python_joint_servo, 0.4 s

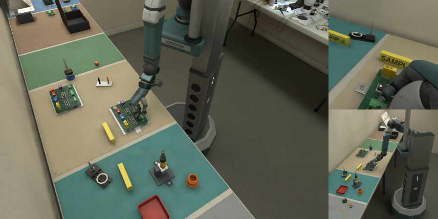R joints -92 55 116 -38 42, 9 544 33, -41 25 -88, 51 86 1, 0, tips 17 37 124, 17 58 125, 6 45 63. Torso joints 756. Base. Camera -426 1075 849, 33 -57 -75, -86 -51 1
arm.servo_j([-1.603, 0.967, 2.029, -0.657, 0.732])
arm.gripper.move(0.000)
arm.move_thumb(0.017, 0.037, 0.124)
arm.move_index(0.017, 0.058, 0.125)
arm.move_middle(0.006, 0.045, 0.063)
torso.move(0.756)
base.move(0.000, 0.000, 0.000)

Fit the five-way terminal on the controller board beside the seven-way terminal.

arm.servo_j([-1.602, 0.951, 2.033, -0.635, 0.730])
arm.move_thumb(0.021, 0.077, 0.100)
arm.move_index(0.024, 0.019, 0.101)
arm.move_middle(0.006, 0.044, 0.063)
